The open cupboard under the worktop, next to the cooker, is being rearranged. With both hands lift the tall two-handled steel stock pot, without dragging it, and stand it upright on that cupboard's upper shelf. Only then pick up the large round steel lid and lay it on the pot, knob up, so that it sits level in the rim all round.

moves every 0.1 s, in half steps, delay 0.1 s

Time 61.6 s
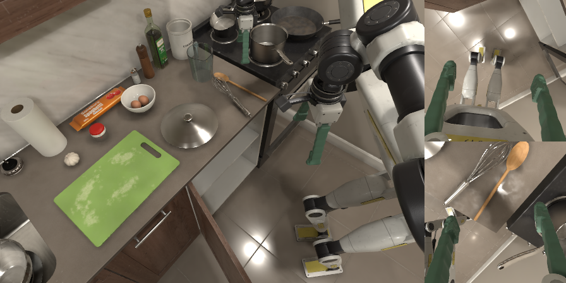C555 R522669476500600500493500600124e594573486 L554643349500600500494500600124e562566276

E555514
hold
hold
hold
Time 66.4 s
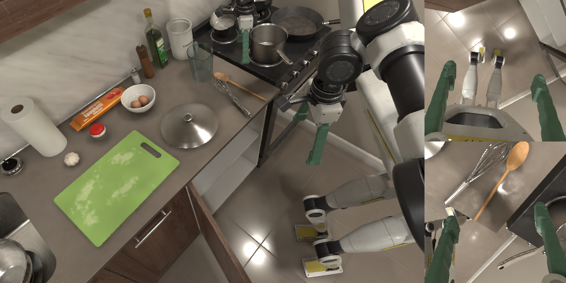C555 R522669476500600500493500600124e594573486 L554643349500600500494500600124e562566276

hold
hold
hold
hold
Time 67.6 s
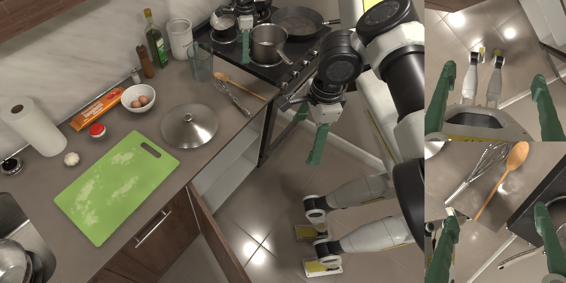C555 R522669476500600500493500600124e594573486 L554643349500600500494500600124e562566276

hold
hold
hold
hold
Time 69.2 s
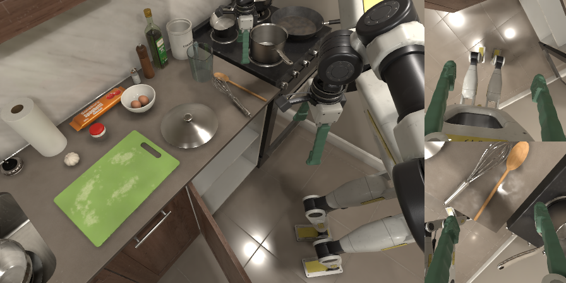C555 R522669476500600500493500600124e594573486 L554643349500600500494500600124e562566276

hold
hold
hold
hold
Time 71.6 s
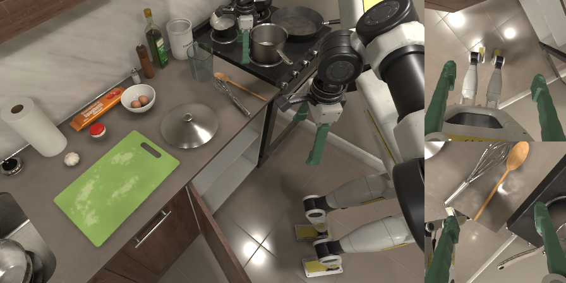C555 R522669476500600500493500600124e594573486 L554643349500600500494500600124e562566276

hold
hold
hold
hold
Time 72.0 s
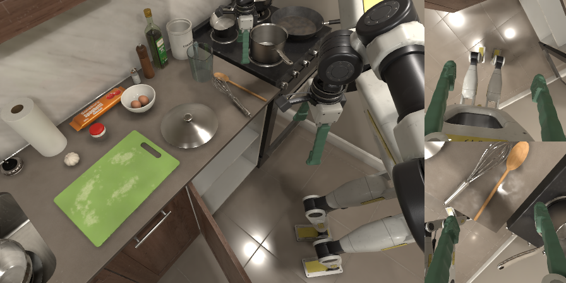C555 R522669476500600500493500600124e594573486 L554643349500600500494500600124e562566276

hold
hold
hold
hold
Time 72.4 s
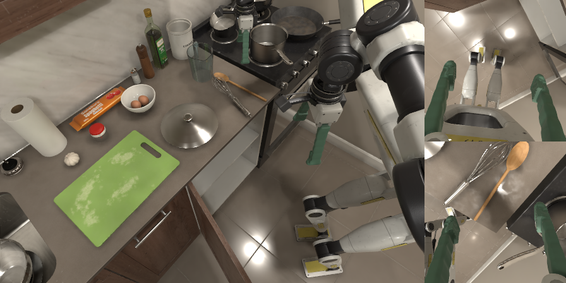C555 R522669476500600500493500600124e594573486 L554643349500600500494500600124e562566276

hold
hold
hold
hold
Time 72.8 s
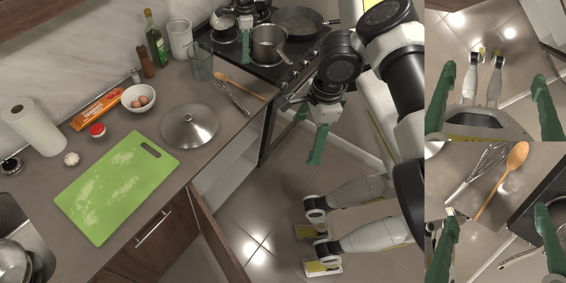C555 R522669476500600500493500600124e594573486 L554643349500600500494500600124e562566276

hold
hold
hold
hold
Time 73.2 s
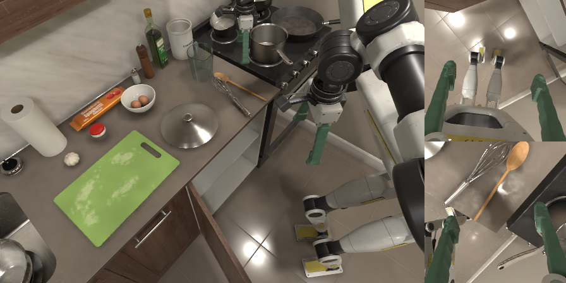C555 R522669476500600500493500600124e594573486 L554643349500600500494500600124e562566276

hold
hold
hold
hold
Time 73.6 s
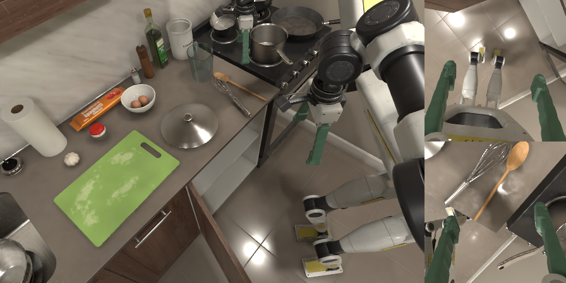C555 R522669476500600500493500600124e594573486 L554643349500600500494500600124e562566276

hold
hold
hold
hold
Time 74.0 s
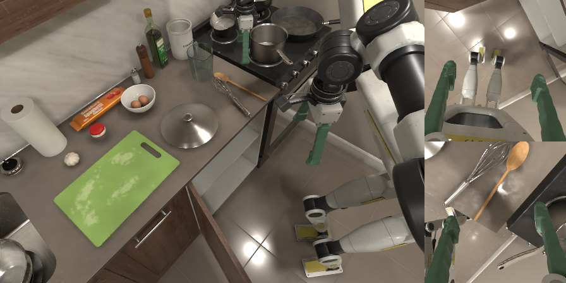C555 R522669476500600500493500600124e594573486 L554643349500600500494500600124e562566276

hold
hold
hold
hold
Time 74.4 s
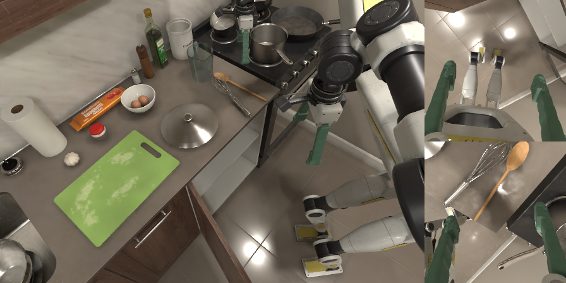C555 R522669476500600500493500600124e594573486 L554643349500600500494500600124e562566276

hold
hold
hold
hold
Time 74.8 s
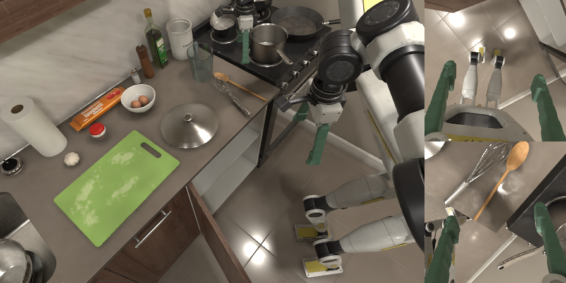C555 R522669476500600500493500600124e594573486 L554643349500600500494500600124e562566276

hold
hold
hold
hold
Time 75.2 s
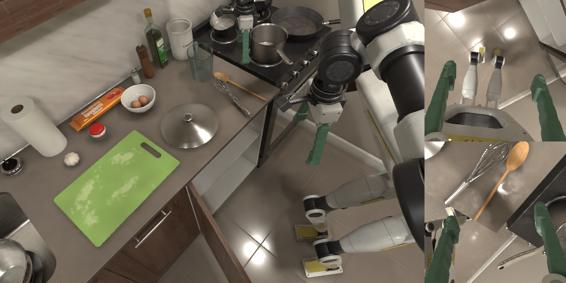C555 R522669476500600500493500600124e594573486 L554643349500600500494500600124e562566276

hold
hold
hold
hold
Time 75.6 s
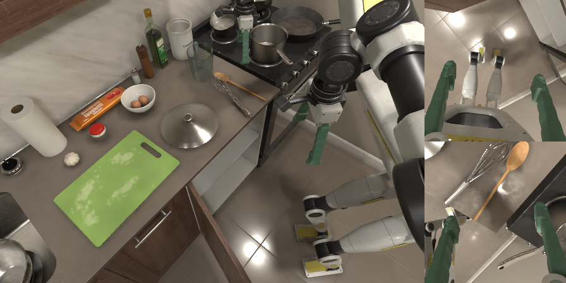C555 R522669476500600500493500600124e594573486 L554643349500600500494500600124e562566276

hold
hold
hold
hold
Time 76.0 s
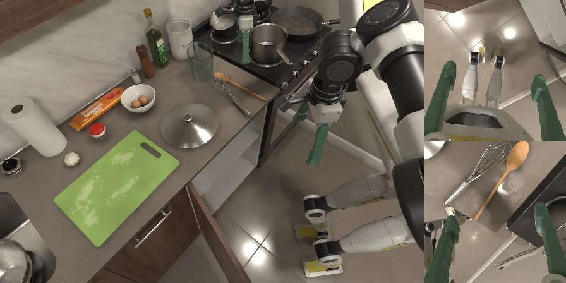C555 R522669476500600500493500600124e594573486 L554643349500600500494500600124e562566276

hold
hold
hold
hold
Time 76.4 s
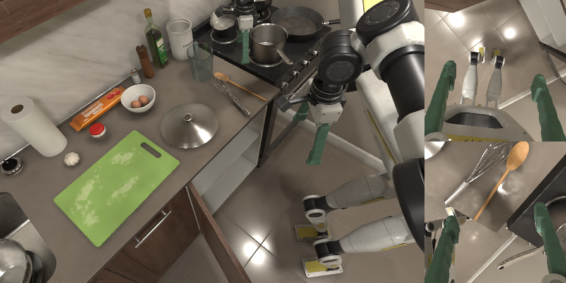C555 R522669476500600500493500600124e594573486 L554643349500600500494500600124e562566276

hold
hold
hold
hold
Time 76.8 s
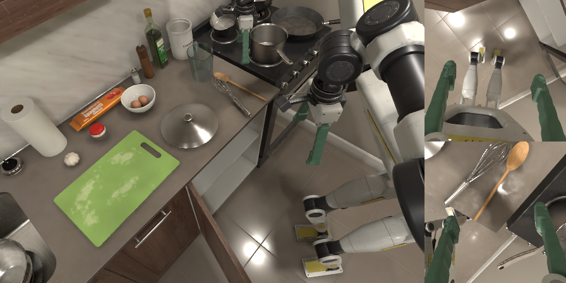C555 R522669476500600500493500600124e594573486 L554643349500600500494500600124e562566276

hold
hold
hold
hold
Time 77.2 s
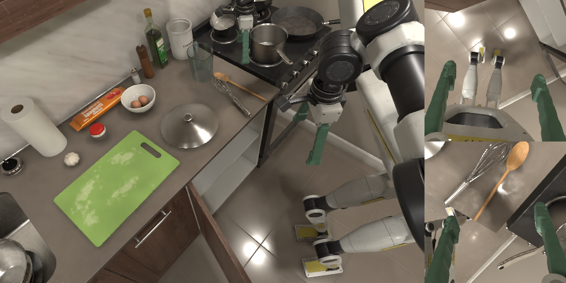C555 R522669476500600500493500600124e594573486 L554643349500600500494500600124e562566276

hold
hold
hold
hold
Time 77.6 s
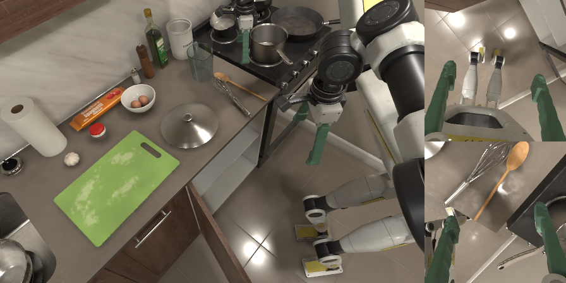C555 R522669476500600500493500600124e594573486 L554643349500600500494500600124e562566276

hold
hold
hold
hold
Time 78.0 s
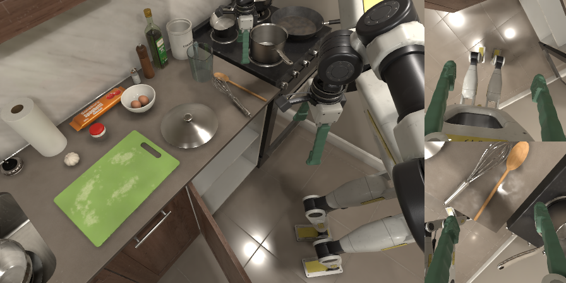C555 R522669476500600500493500600124e594573486 L554643349500600500494500600124e562566276

hold
hold
hold
hold
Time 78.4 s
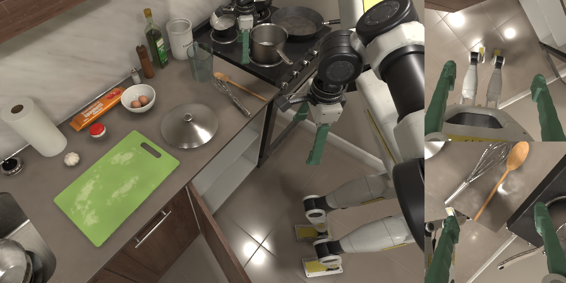C555 R522669476500600500493500600124e594573486 L554643349500600500494500600124e562566276

hold
hold
hold
hold
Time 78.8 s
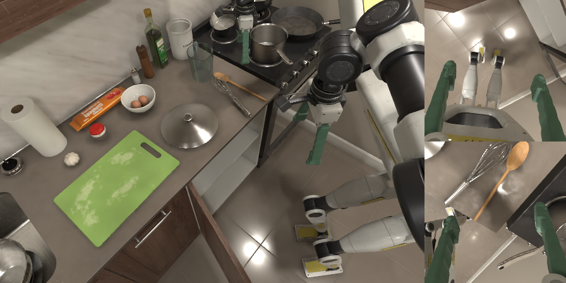C555 R522669476500600500493500600124e594573486 L554643349500600500494500600124e562566276

hold
hold
hold
hold
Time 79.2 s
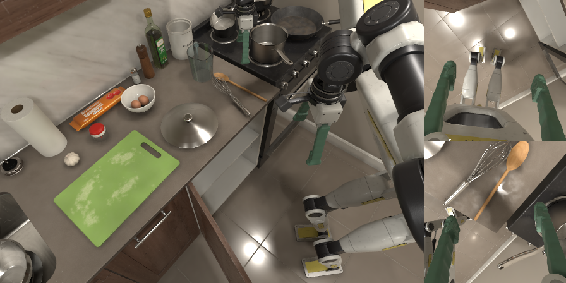C555 R522669476500600500493500600124e594573486 L554643349500600500494500600124e562566276

hold
hold
hold
hold
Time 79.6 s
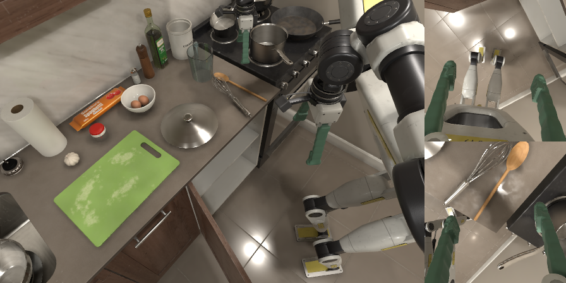C555 R522669476500600500493500600124e594573486 L554643349500600500494500600124e562566276

hold
hold
hold
hold
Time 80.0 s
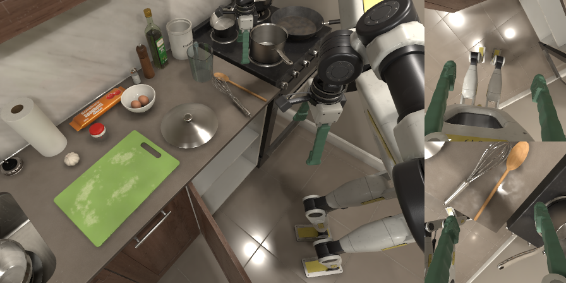C555 R522669476500600500493500600124e594573486 L554643349500600500494500600124e562566276

hold
hold
hold
hold
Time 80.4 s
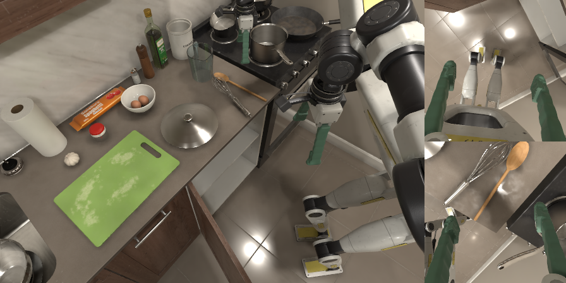C555 R522669476500600500493500600124e594573486 L554643349500600500494500600124e562566276

hold
hold
hold
hold
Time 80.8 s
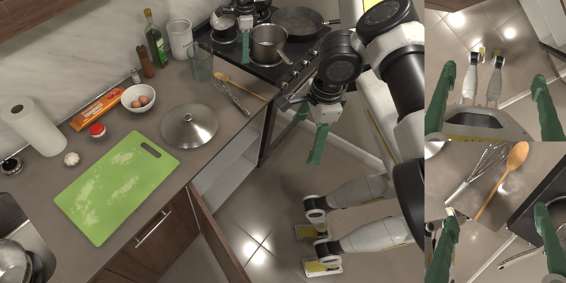C555 R522669476500600500493500600124e594573486 L554643349500600500494500600124e562566276

hold
hold
hold
hold
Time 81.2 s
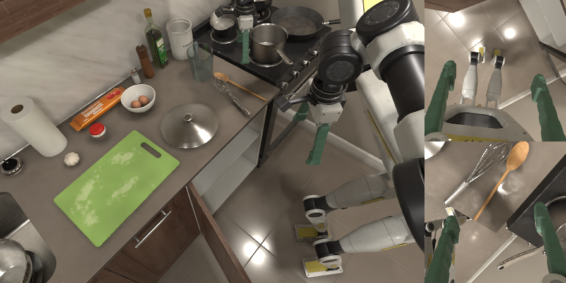C555 R522669476500600500493500600124e594573486 L554643349500600500494500600124e562566276

hold
hold
hold
hold
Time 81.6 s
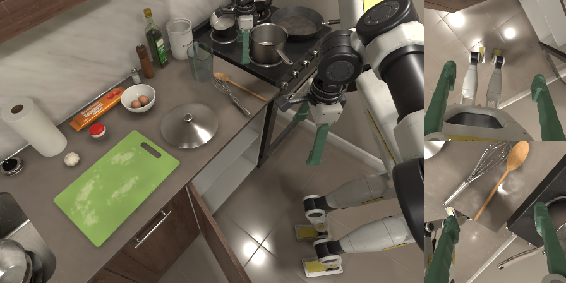C555 R522669476500600500493500600124e594573486 L554643349500600500494500600124e562566276

hold
hold
hold
hold
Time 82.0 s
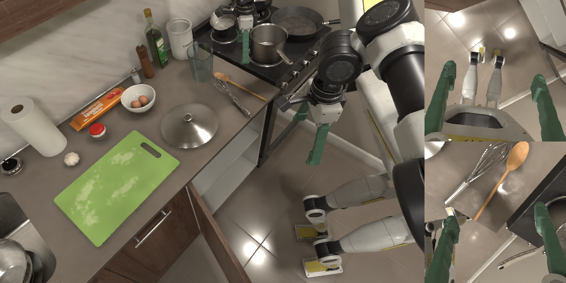C555 R522669476500600500493500600124e594573486 L554643349500600500494500600124e562566276

hold
hold
hold
hold
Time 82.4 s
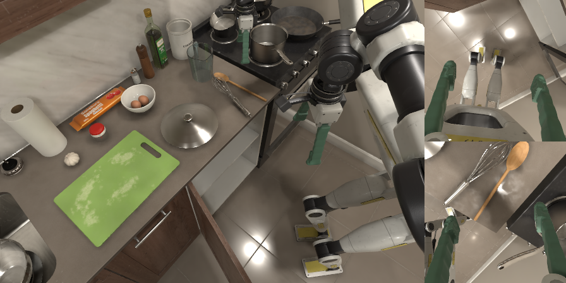C555 R522669476500600500493500600124e594573486 L554643349500600500494500600124e562566276

hold
hold
hold
hold
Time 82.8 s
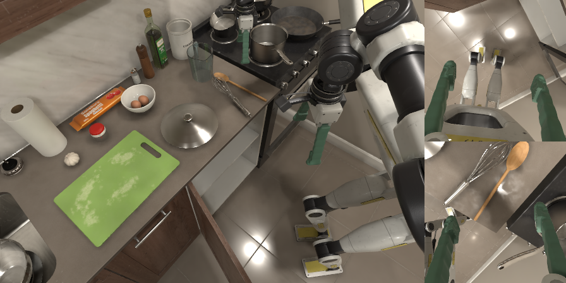C555 R522669476500600500493500600124e594573486 L554643349500600500494500600124e562566276

hold
hold
hold
hold
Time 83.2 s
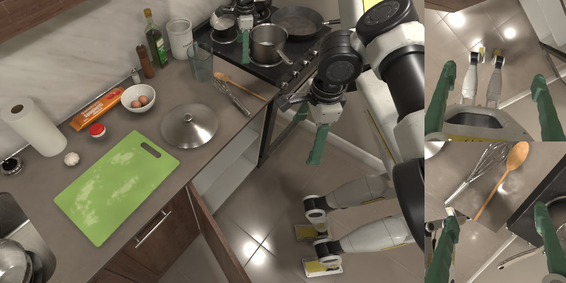C555 R522669476500600500493500600124e594573486 L554643349500600500494500600124e562566276

hold
hold
hold
hold
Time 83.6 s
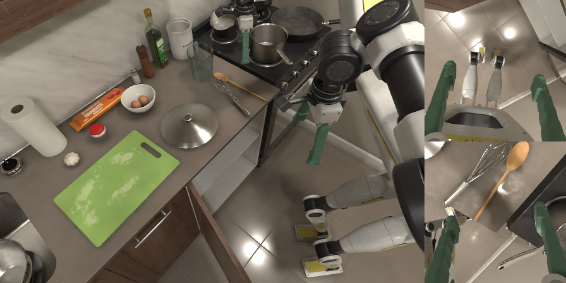C555 R522669476500600500493500600124e594573486 L554643349500600500494500600124e562566276

hold
hold
hold
hold
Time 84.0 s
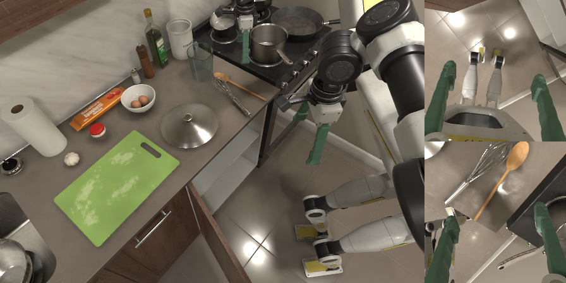C555 R522669476500600500493500600124e594573486 L554643349500600500494500600124e562566276

hold
hold
hold
hold
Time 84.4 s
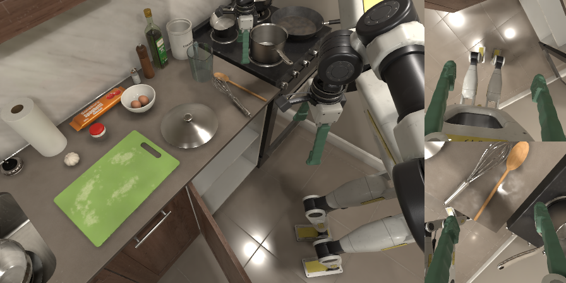C555 R522669476500600500493500600124e594573486 L554643349500600500494500600124e562566276

hold
hold
hold
hold
